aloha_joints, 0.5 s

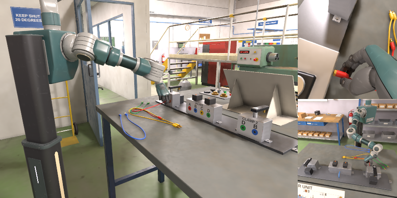R joints 57 47 -62 70 -128 99 -18, 585 -389 50, 36 5 -93, -71 -63 -31, 4, tips 15 35 124, 24 55 125, 8 52 124, -10 42 56, -22 42 51. Torso joints 805. Base. Camera -663 -704 415, 91 32 -26, 33 -95 -2
[0.995, 0.822, -1.090, 1.223, -2.228, 1.722, -0.309, 0.04, 0.015, 0.035, 0.124, 0.024, 0.055, 0.125, 0.008, 0.052, 0.124, -0.010, 0.042, 0.056, -0.022, 0.042, 0.051, 0.805, 0.000, 0.000, 0.000]

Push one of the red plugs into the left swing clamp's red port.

[1.009, 0.806, -1.094, 1.163, -2.235, 1.700, -0.347, 0.00, 0.019, 0.066, 0.110, 0.020, 0.039, 0.118, 0.005, 0.038, 0.116, -0.010, 0.042, 0.056, -0.021, 0.042, 0.051, 0.805, 0.000, 0.000, 0.001]
